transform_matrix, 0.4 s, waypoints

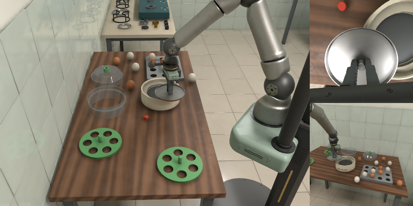R 463 170 124, 0 0 -100, 76 -65 0, 15. Base. Camera -155 1086 872, 49 -64 -60, -79 -61 0
matrix: 0.646 0.763 -0.005 0.463 0.763 -0.646 0.001 0.170 -0.002 -0.004 -1.000 0.124; gripper: 0.015
base: 0.000 0.000 0.000

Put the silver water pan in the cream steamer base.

matrix: 0.647 0.763 -0.001 0.537 0.763 -0.647 0.000 0.127 0.000 -0.001 -1.000 0.113; gripper: 0.012
